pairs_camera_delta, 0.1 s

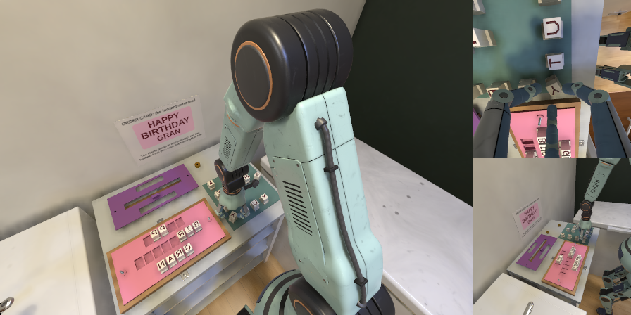R -14 197 723, 0 68 74, -2 74 -68, 39, tips 0 -27 147, 24 14 147, -24 14 146. Base. Camera 1544, 0 -68 -73

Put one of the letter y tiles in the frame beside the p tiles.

position x=+2 y=+11 z=+7 rotation rx=+0.0 ry=+1.4 rz=+1.5 grip=-6 thumb thumb_x=+0 thumb_y=+5 thumb_z=+0 index index_x=-5 index_y=-3 index_z=+0 middle middle_x=+4 middle_y=-2 middle_z=+0
